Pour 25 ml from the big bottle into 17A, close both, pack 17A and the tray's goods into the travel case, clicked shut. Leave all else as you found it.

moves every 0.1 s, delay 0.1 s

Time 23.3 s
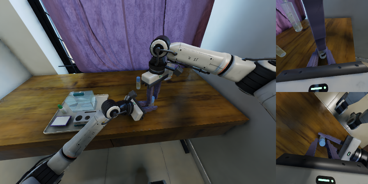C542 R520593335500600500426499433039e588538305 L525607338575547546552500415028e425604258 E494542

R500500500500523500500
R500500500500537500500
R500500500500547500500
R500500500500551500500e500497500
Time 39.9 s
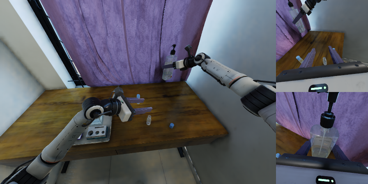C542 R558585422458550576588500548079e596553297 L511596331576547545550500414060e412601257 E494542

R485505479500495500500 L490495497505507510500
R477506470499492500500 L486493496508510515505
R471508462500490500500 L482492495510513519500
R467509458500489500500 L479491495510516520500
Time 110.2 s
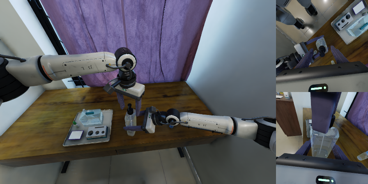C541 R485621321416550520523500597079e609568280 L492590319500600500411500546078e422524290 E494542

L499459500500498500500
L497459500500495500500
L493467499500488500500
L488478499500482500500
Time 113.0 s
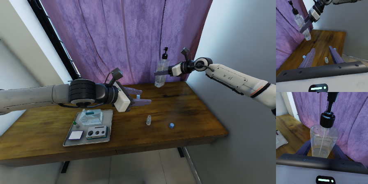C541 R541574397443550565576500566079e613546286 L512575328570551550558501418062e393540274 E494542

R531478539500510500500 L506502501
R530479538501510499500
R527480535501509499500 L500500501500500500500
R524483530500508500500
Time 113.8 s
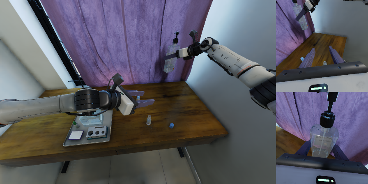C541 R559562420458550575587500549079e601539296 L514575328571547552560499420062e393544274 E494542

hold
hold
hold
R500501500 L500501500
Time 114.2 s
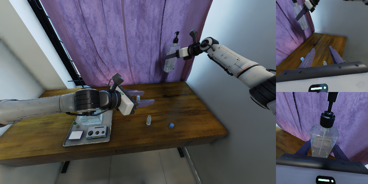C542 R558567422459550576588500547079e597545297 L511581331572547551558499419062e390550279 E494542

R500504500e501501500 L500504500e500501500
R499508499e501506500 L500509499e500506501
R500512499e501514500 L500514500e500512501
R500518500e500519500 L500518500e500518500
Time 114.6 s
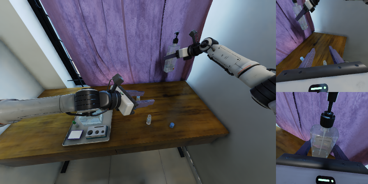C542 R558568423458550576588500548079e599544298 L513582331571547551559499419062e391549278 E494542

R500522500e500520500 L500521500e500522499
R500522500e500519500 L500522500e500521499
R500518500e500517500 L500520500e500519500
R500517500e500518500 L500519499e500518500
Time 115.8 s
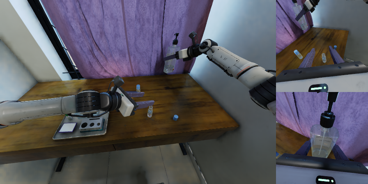C542 R558570424459550576588500548079e599544299 L512584332572547551559499419062e391550279 E494542

R500520499e500521500 L500521500e500521500
R500517499e500519500 L501518500e501519501
R500517500e500518500 L500517499e500518500
R500518500e500519500 L500519499e499519500
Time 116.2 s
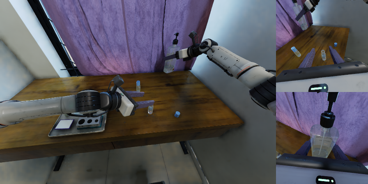C542 R558571422457550575587500549079e600546298 L514585330571547552560499420062e393552275 E494542

R500521500e500520500 L500521500e500521500
R500520500e500520500 L500520500e500520500
R500519499e500520500 L500519500e500519500
R500517499e500517500 L500517500e500517500
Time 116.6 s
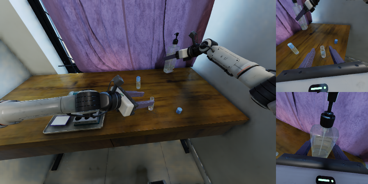C541 R558573425457550575587500549079e601547300 L514587332571547552560499420062e393553278 E494542

R500514500e500514500 L500515500e500515500
R500513500e500514500 L500515500e500515500
R500514500e500515500 L500515500e500515500
R500514500e500515500 L500514500e500514500
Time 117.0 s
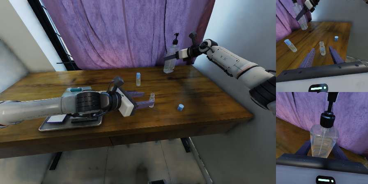C542 R557572426459550576588500548079e598547301 L512586334572547551559499419062e390553282 E494542

R500511500e500513500 L500511500e499512501
R500506500e500510501 L500507499e499508501
Le499504500
L500499500
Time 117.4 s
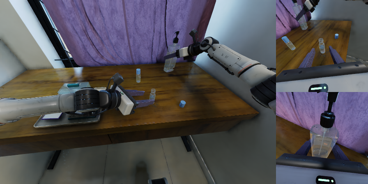C542 R557568418458550575587500549079e599544294 L512582325571547552560499420062e392550271 E494542

hold
hold
hold
hold
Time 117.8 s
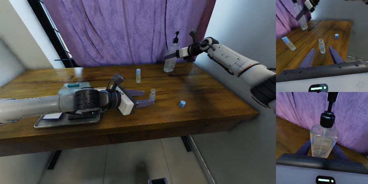C542 R557568418458550575587500549079e599544294 L512582325571547552560499420062e392550271 E494542

R500500499
R500502499
R500504500
R500505500
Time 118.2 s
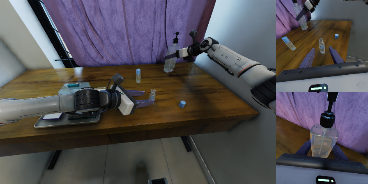C542 R557569418458550576587500549079e599545294 L512582325571547552560499420062e392550271 E494542

R499506499
R500506499
R500504500
R500502500500500500538
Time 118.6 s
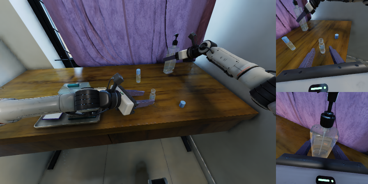C542 R557571418458550575587500549079e599546293 L512582325571547552560499420062e392550271 E494542

hold
hold
hold
hold
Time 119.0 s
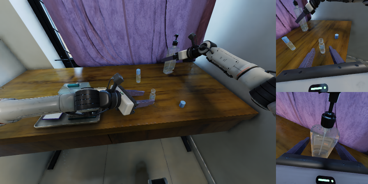C541 R558571423458550576587500549117e600546299 L513581331571547552560499420062e393549278 E494542

hold
hold
hold
hold
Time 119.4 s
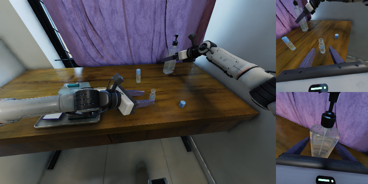C541 R558571423458550576587500549117e600546299 L513581331571547552560499420062e393549278 E494542

hold
hold
hold
R502497497 L501502501
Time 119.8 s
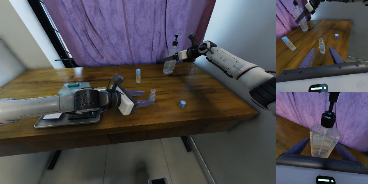C541 R558571423458550576587500549117e600546299 L513581331571547552560499420062e393549278 E494542

R505493492 L503504503
R509486484 L507507505
R512480477500499499491 L510510507
R513480470499497496500 L512512508
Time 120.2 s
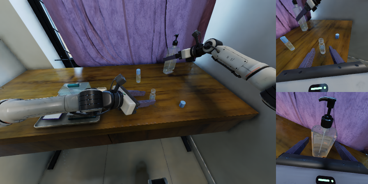C541 R562565417458550576587499549117e609544294 L516584333571547552559499420062e395552280 E494542

R511484464498495493481 L513513509501500500500
R506493459497491487500 L513513509
R501504455496486480472 L512511508
R496512453495481475500 L510508507
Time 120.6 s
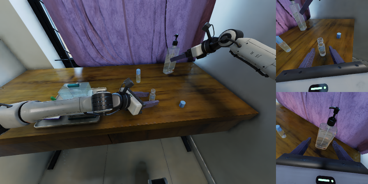C542 R564562396459559570581487558089e616541281 L520590331571547552560500420062e399556276 E494542

R494517451494477473490 L508505506
R493519449493474473500 L505503504
R494519449493473474490 L502502502500500500460
R494518449493472475500 L501501501500500500460
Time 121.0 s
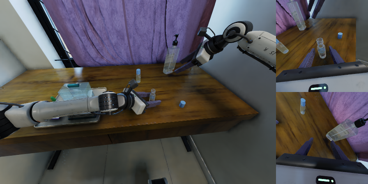C542 R562569374466579551546466582069e620537277 L523592333571547552560500420062e403558277 E494542

R494518448492471476490 L500501500500500500460
R494517448490470478500 L500500500500500500460
R494517449489469480491 L500500500500500500470
R494517449489468481500 Le499495501
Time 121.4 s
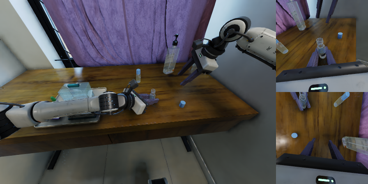C541 R561577354480595526488471595050e621535282 L524592339571547552559500419027e404558284 E494542

R494516449488468482500
R495513454488471485500
R496511461489475489500e493496507
R497508472492481492500
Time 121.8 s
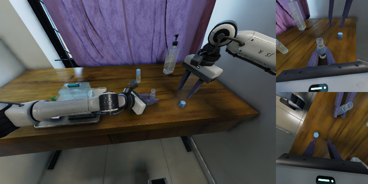C541 R559582336495600507448491585050e619534285 L524592339571547552559500419027e404557284 E494542

R498505483495489495500
R499503492497495498500
hold
hold
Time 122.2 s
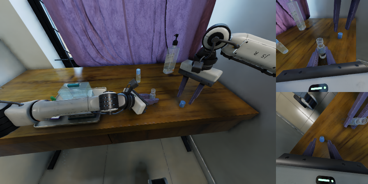C541 R558584330500600501435500576050e617533286 L524592339571547552559500419027e404557284 E494542

hold
hold
hold
hold
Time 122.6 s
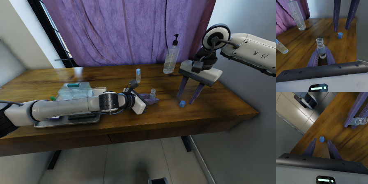C541 R558584330500600500435500576050e617533286 L524592339571547552559500419027e404557284 E494542

hold
hold
hold
hold
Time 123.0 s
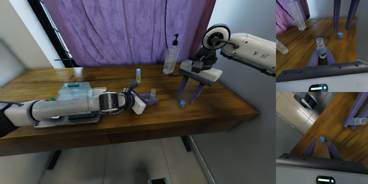C541 R558584330500600500435500576050e617533286 L524592339571547552559500419027e404557284 E494542

R500501500
R500504500
R500508500
R500512500
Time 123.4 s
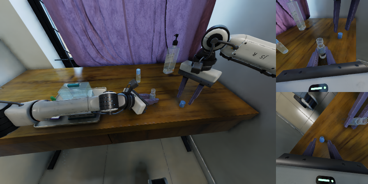C541 R558585330500600500435500576050e617533286 L524592339571547552559500419027e404557284 E494542

R500515500
R500516500
R500515500
R500513501
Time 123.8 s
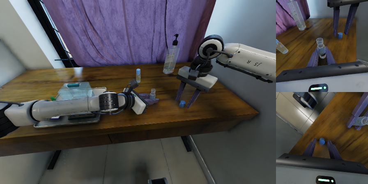C541 R558592330500600500435500576050e618536286 L524592339571547552559500419027e404557284 E494542

R500509501
R500505500
R500502500
hold
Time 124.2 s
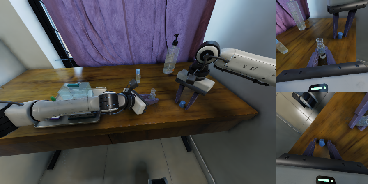C541 R558595330500600500435500576050e618537285 L524592339571547552559500419027e404557284 E494542

hold
R500500500500500500460
R500500500500500500460
R500500500500500500460
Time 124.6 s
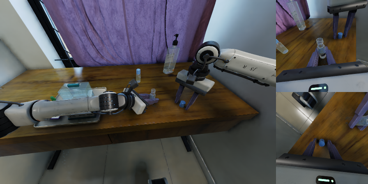C541 R558595330500600500436500576050e618537285 L524592339571547552559500419027e404557284 E494542

hold
R500500500500500500467
hold
hold
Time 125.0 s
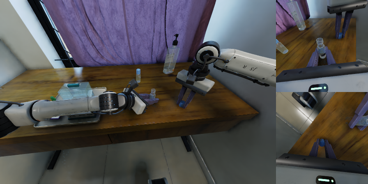C541 R558595330500600500435500576024e618537285 L524592339571547552559500419027e404557284 E494542

hold
hold
hold
R500496500
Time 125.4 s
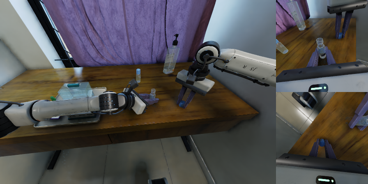C541 R558595330500600500436500576024e618537286 L524592339571547552559500419027e404557284 E494542

R499492500500499500500
R495486501500496500500
R489481502500492500500
R481477503500485500500
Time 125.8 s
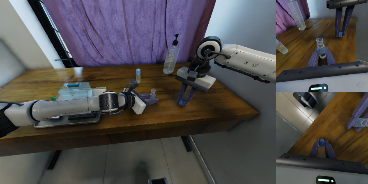C542 R556591324500600500432500573024e616536281 L523592333571547552560500420027e403557278 E494542

R474476504500479500500
R469478504500475500500
R466478505500473500500e473486519
R466479505500473500500e472477516
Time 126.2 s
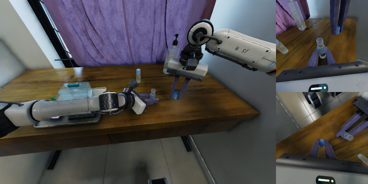C541 R545580332500600500412500547024e609532293 L524592339571547552559500419027e404557284 E494542

R466479506500473500500e471477514
R466480506500472500500e471480512
R466483505500473500500e471481510
R470489504501476501500e475487508
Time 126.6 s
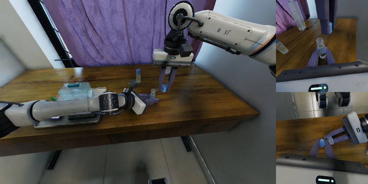C541 R529571334500600500400500506024e596523300 L524592339571547552559500419027e404557284 E494542

R476495504501481501500
R485500503500487500500
R491504501500493500500
R496505501
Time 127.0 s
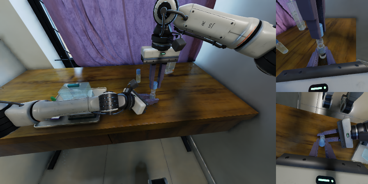C541 R520570336500600500402500480024e586519303 L524592339571547552559500419027e404557284 E494542

R499504500500499500500
hold
R500501500
hold
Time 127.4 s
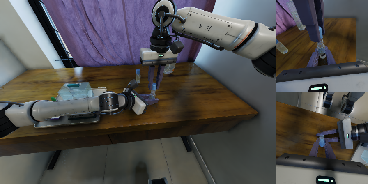C541 R519571336500600500402500479024e585520304 L524592339571547552559500419027e404557284 E494542

hold
hold
hold
hold
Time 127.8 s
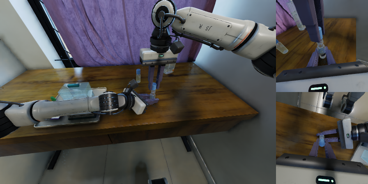C541 R519571336500600500402500479024e585520304 L524592339571547552559500419027e404557284 E494542

hold
hold
hold
hold
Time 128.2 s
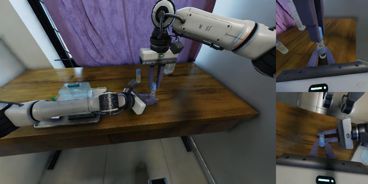C541 R519571336500600500402500479024e585520304 L524592339571547552559500419027e404557284 E494542

hold
hold
hold
hold
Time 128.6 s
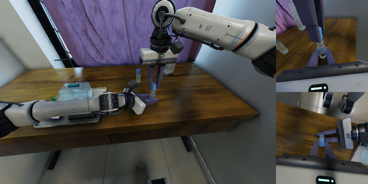C541 R519571336500600500402500479024e585520304 L524592339571547552559500419027e404557284 E494542

hold
hold
hold
hold
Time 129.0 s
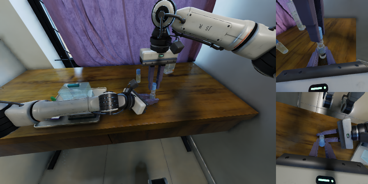C541 R519571336500600500402500479024e585520304 L524592339571547552559500419027e404557284 E494542

hold
hold
hold
hold
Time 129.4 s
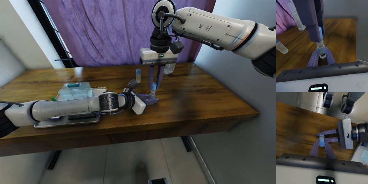C541 R519571336500600500402500479024e585520304 L524592339571547552559500419027e404557284 E494542

hold
hold
hold
hold
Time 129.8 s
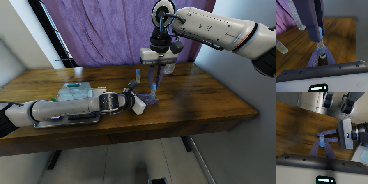C541 R519571336500600500402500479024e585520304 L524592339571547552559500419027e404557284 E494542

hold
hold
hold
hold
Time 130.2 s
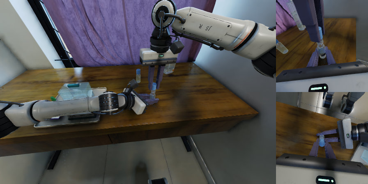C541 R519571336500600500402500479024e585520304 L524592339571547552559500419027e404557284 E494542

hold
hold
hold
hold
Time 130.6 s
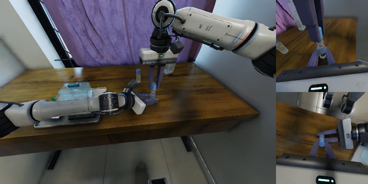C541 R519571336500600500402500479024e585520304 L524592339571547552559500419027e404557284 E494542

hold
hold
hold
hold
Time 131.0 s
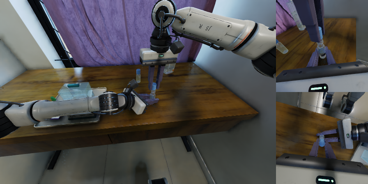C541 R519571336500600500402500479024e585520304 L524592339571547552559500419027e404557284 E494542

hold
hold
hold
hold
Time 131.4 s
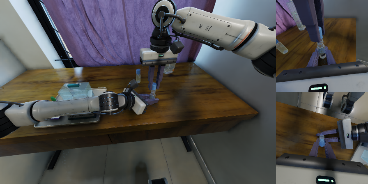C541 R519571336500600500402500479024e585520304 L524592339571547552559500419027e404557284 E494542

hold
hold
hold
hold
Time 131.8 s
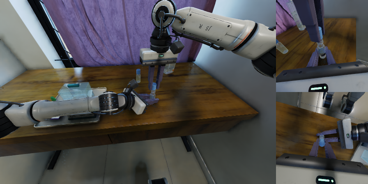C541 R519571336500600500402500479024e585520304 L524592339571547552559500419027e404557284 E494542

hold
hold
hold
R501500499
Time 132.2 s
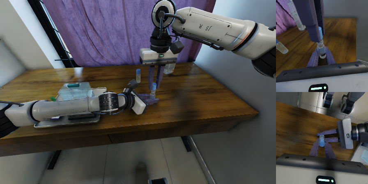C541 R519571336500600500402500479024e585520304 L524592339571547552559500419027e404557284 E494542

R501501499
R501503499
R500505500
R500505500
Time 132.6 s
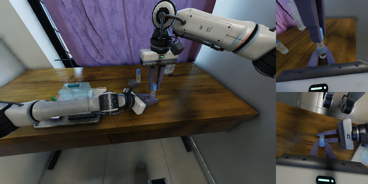C541 R520572335500600500402500479024e586521304 L524592339571547552559500419027e404557284 E494542

R500505500
R500505500
R500506500
R500506500
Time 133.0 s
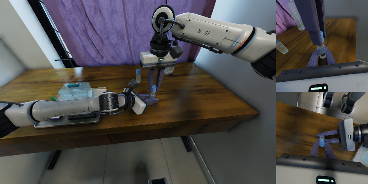C542 R518575329500600500402500479024e585522298 L523592333571547552559500420027e403557278 E494542

R500505500
R500505500
R500506500
R500505500
